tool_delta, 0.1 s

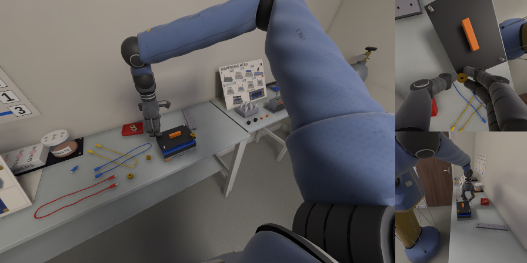R -202 471 537, 0 100 -1, 5 -1 -100, 12, tips 0 -19 177, 15 14 178, -15 17 178. Base. Camera 592, 0 66 75, 100 0 0

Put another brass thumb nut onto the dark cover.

R499501500500500546488t500510496i500496498m500489496 B500500500
